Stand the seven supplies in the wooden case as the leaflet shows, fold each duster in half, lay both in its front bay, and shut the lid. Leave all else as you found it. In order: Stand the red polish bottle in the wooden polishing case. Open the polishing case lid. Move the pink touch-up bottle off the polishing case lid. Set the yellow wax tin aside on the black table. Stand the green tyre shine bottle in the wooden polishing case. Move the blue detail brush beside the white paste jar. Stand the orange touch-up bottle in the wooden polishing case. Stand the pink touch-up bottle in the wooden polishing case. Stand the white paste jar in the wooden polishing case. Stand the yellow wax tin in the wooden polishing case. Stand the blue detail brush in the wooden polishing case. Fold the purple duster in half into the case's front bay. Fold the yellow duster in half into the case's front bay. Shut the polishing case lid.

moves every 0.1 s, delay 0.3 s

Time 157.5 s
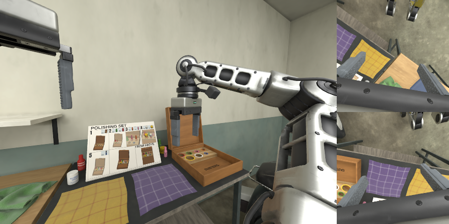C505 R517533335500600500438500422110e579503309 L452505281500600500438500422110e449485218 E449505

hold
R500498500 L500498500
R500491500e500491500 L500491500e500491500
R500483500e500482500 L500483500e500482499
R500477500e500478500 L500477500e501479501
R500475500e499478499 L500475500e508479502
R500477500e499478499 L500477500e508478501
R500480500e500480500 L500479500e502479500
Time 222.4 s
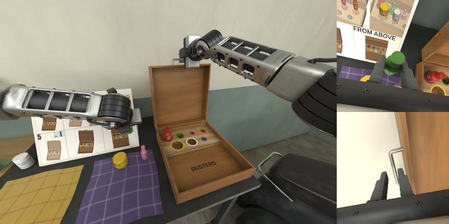C530 R519513393471524593507597477022e573518283 L464573344479571567596500529030e405524299 E515530

R528513458492493487500 L548505518
R530516458491493486500e538493473 L548505518e548500516
R531516458491493486500e535494472 L548505519
R530516458491492487500e532498472 L547504519
R530517458491492487500e530501471 L546507518
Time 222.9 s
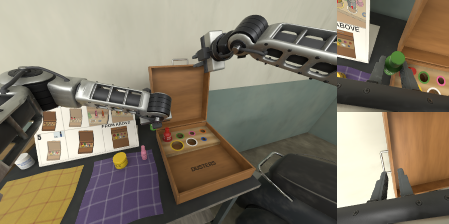C530 R535518366469540586528591468022e599515270 L493577356479571567595500530030e431523312 E515530

R531517458491492486500e527502471 L545511518
R531516458492493486500e524500470 L537518515
R531516458492493487500 L523528509
R531517458491492487500 L511533505
R532516458491492486500 L503532502
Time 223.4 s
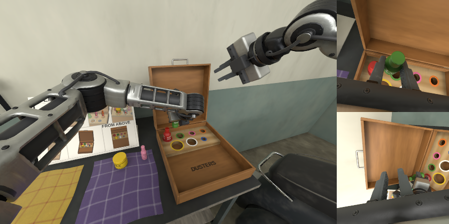C530 R552527343471560575553575461022e615515254 L516584364479571567595500530030e456528315 E515530

R532516458491492486500 L500522500
R532516458491493486500 L500510500
R532515458491493487500
R532515458491492487500
R532515457491492486500 L499499500
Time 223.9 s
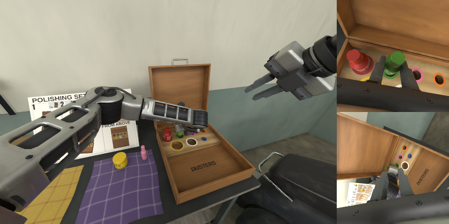C530 R570536320479577561575552460022e625519237 L518596365479571568596500529030e461536315 E515530

R533515457491493486500
R533515458491493487500
R533515458491492487500
R533514458492492487500
R533513458492493487500
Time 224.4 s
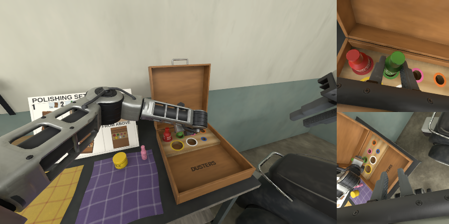C530 R588544297492588546590526465022e630525220 L517596365479571568596500529030e461536315 E515530

R530512462492493488500
R525510469493494490500
R516507480495496493500
R507503491
hold
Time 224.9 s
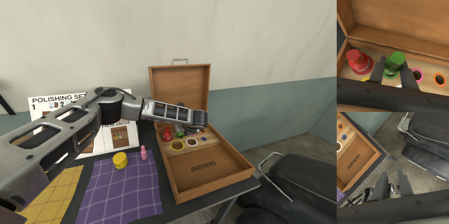C530 R602550278506593535596504474022e631532204 L517596365479571568596500529030e461536315 E515530

hold
L502502500
L503504500
L502505500
L501505500
L500506500
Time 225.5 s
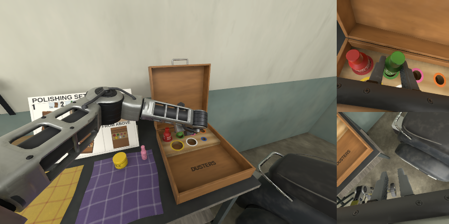C530 R604551276508594533597501475022e631533202 L518596365479571567596500529030e462537315 E515530

L500508500
L500510500
L500512499
L500511499
L500508500
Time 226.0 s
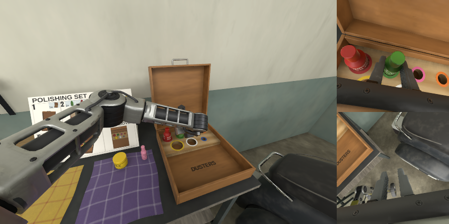C530 R604551276508594533597501475022e630533202 L518601365479571568596500529030e462539315 E515530

hold
hold
hold
L500500500500500500512
hold
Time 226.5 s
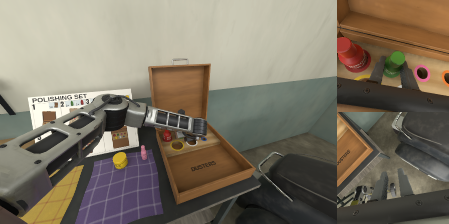C530 R604551276508594533597501475022e630533202 L518604365479571568596500529030e463541314 E515530

hold
hold
L501496496
L503488488
L505478480
L506471474
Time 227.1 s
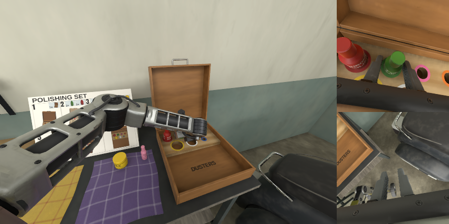C530 R604551276508594533597501475022e630533202 L518604365479571568596500529042e463541314 E515530

L501467473
L493465475
L487464477e484476500
L483464479e481476499
L483468482e483479498
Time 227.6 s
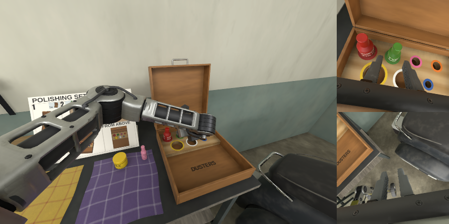C530 R604551276508594533597501475022e630533202 L519590353480571568596500529042e460532315 E515530

L486475486
L491484491
L496494496
hold
L500500500
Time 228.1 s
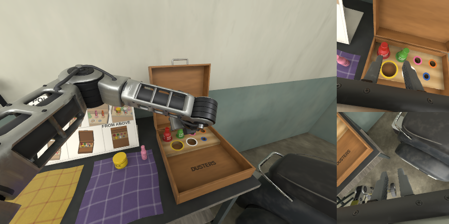C530 R604550276508594533597501475022e631533202 L512573343480571568596499529042e452522314 E515530

hold
B500500498
B500500491
B501500482
B501500473
B501500464
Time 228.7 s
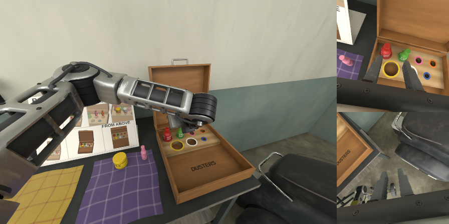C530 R604550276508594533597501475022e631533202 L511572342479571568596500529042e452522314 E515530

R500500499 L501500500 B501500456
R501500499 B502500449
R501500499 B502500442
B502500436
B502500430
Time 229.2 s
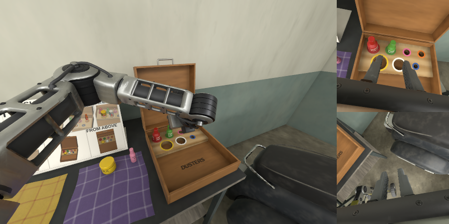C530 R604550276508594533597501475022e630533202 L511572342479571568596500529042e452522314 E515530

L501500500 B502500426
B502500423
B503499421
B503499420
B503500421
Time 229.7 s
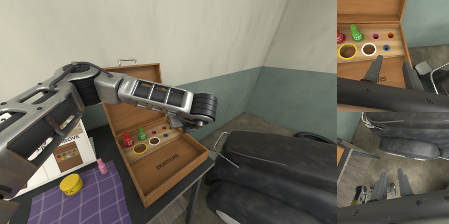C530 R604550276508594533597501475022e630533202 L512572342479571568596500529042e452522314 E515530

B502500422
B502500424
B502500427
B502500432
B502500437
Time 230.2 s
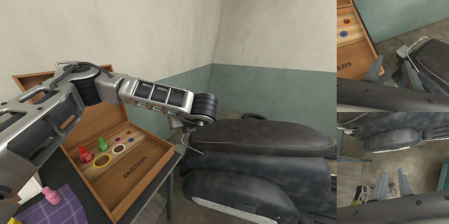C530 R604550276508594533597501475022e630533198 L512572342479571568596500529042e455522315 E515530

B502500443
L499500500 B502500450
B501500458
B501500467
B501500475
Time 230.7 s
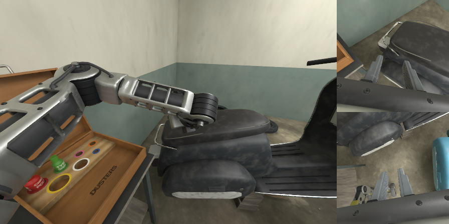C530 R604550276508594533597501475022e630533202 L511572342479571568596500529042e452522314 E515530

R499500501 L499500500 B501500484
R499500502
L499500500 B495500501
B485500506
B473500510
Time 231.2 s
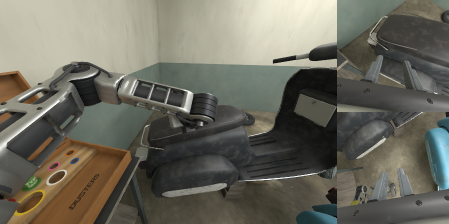C530 R604550276508594533597501475022e630533202 L511572342479571568596500529042e452522314 E515530

B463499514
B454499517
B446499519
B441499522
L499499499 B437499524
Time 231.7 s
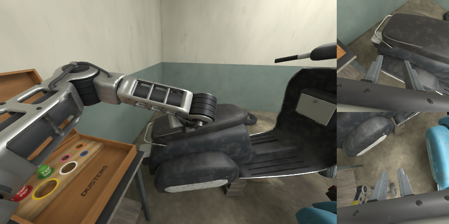C530 R604550276508594533597501475022e630533200 L511572342479571568596500529042e450522311 E515530

B436499524
B436498524
B438498523
B442499521
B449499519
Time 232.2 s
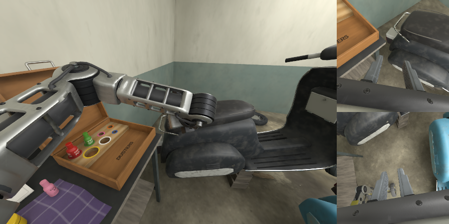C530 R604550276508594533597501475022e630533200 L511572342480571568596500529042e450522310 E515530

L501501501 B457499516
B467500513
B477500509
B488500505
B499500506
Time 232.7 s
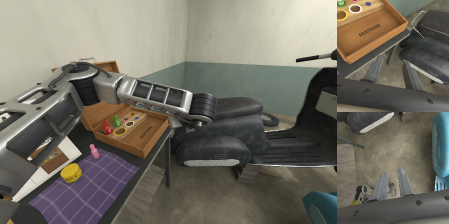C530 R604550276508594533597501475022e630533202 L511572342480571568596500529042e451522313 E515530

B508500519
L499501501 B515500536
B519501549
R499500501 L499500501 B519501552
B516501545
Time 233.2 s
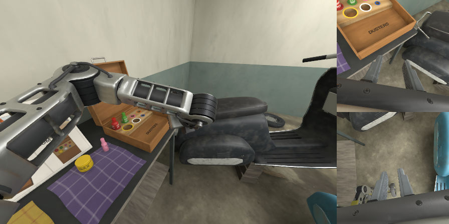C530 R604550276508594533597501475022e631533206 L511572342479571568596500529042e450522314 E515530

B511501529
hold
R501500498 L501500499
hold
hold
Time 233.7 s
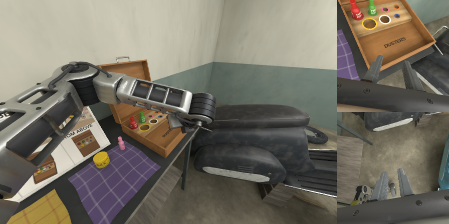C530 R604550276508594533597501475022e631533202 L511572342480571567596500529042e451522313 E515530

hold
L500500500
hold
hold
L485500497498502500497
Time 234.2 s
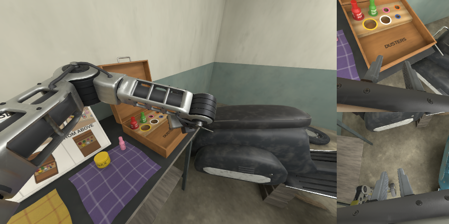C530 R604550276508594533597501475022e630533202 L511572342479571568596500529042e452522314 E515530

L469499494496503499500
L457498493494504499500
L450499491493505499500
L448499490493505499500
L447499490493505499500
L447499490493505500500e438503469
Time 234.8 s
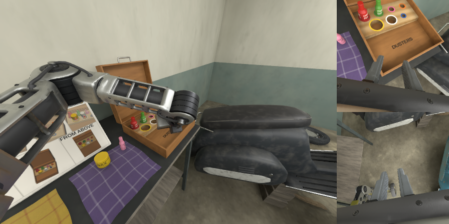C530 R604551276508594533597501475022e630533202 L494572339485576563597501523039e430522311 E515530

L447498490492505500500
L447498490492505499500
L447499490493505499500
L447499490493505500500
L447498490493505500500
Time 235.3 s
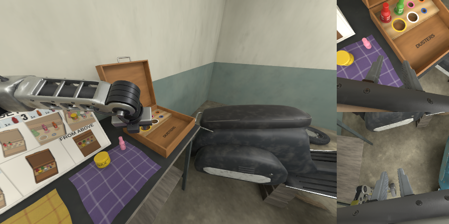C530 R604550276508594533597501475022e630533202 L467571334491584554599501514039e397526293 E515530

L447498489492506499500
L447498489492506499500
L448499486493505500500
L449500483493504500500
L450501478494502500500e494521457
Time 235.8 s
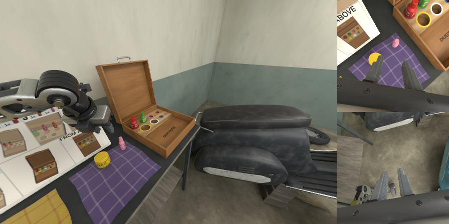C530 R604550276508594533597501475022e631533202 L438570328499591542600500503039e378537264 E515530

L452503473496499500500
L455504468497497500500
L457504465496496501500
L459504465496496501500
L459505465496496500500e508503454
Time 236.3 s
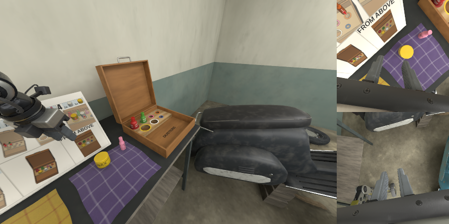C530 R604551276508594533597501475022e631533202 L411571316501594533600499499039e376548238 E515530

L458505464497496500500e511494453
L458504464497496501500e513489456
L458504465496496500500e513492464
L458505465496496500500e513498471
L459510465497495500500e514503474
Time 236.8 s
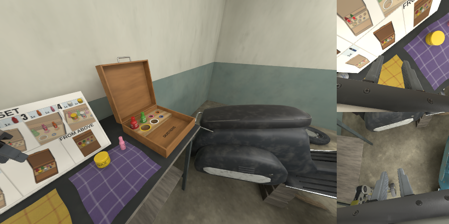C530 R604550276508594533597501475022e630533202 L387573296499596527600499507039e381549214 E515530

L461516465496493500500e513504478
L464524467495489500500e512503481
L466529469495485499500e510504486
L465532476496483499500e506505493
L463533485498484500500e502506499
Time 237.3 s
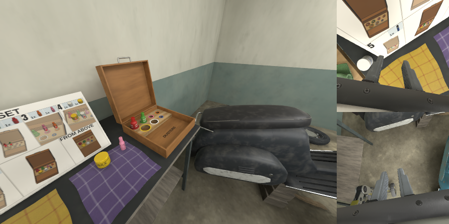C530 R604551276508594533597501475022e630533202 L365579277497598520598499517039e388550200 E515530

L459530499505490503500e500512504
L455526512512497506500e499520509
L453521522515500508500e497521514
L454517528516500508500e495520519
L458511532517500508500e494518521
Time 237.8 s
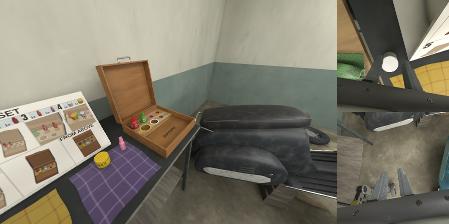C530 R604550276508594533597501475022e630533202 L341598270491597523591499541039e389556201 E515530

L464504535518501508500e495517521
L477495533516505507500e497515518
L491488529514510506500
L500483527514513505500
L504480525513513504500
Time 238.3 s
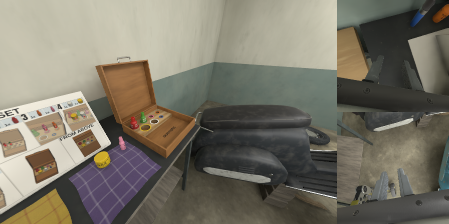C530 R604550276508594533597501475022e631533202 L321603286480584551593499538039e387565211 E515530

L507480522511512503500
L507484517509509503500
L504491509505505502500
hold
L500499501
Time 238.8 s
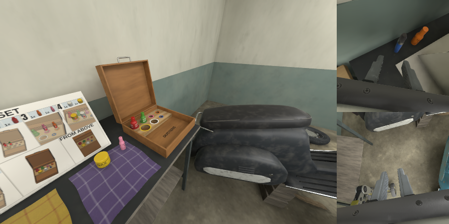C530 R604550276508594533597501475022e630533202 L323594297488570570598500517039e386568216 E515530

hold
L500500500
hold
L500505504
L499513513
L498520520e497506517
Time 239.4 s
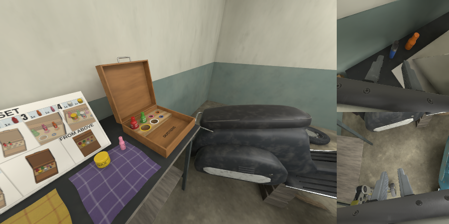C530 R604550276508594533597501475022e630533202 L323592299489568572599500515039e386568216 E515530

L496522523e497507521
L496521522
L497519520
L498514514
hold
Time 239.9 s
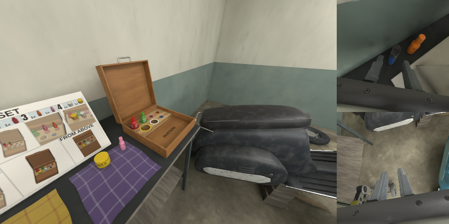C530 R604550276508594533597501475022e630533202 L322602309489568572599500514039e384571225 E515530

L500501501
hold
hold
L500500500500500500461
hold
hold
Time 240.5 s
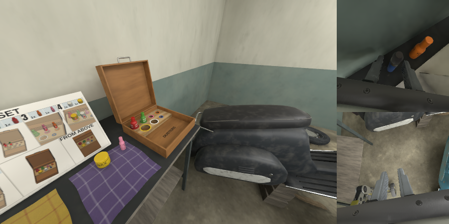C530 R604550276508594533597501475022e630533202 L322606313489568572599500515039e384571228 E515530

hold
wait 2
L500491500
L500477500
L500469498
L499470492500499500500e498492494
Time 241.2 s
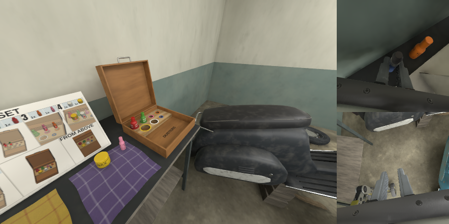C530 R604550276508594533597501475022e631533202 L322606313489568572599500515015e384571228 E515530

L496486481500497499500e503501489
L494509467500496499500e509509481
L492519456500496500500e513512476
L490514450500496500500e515508474
L498506450500497500500e515506472
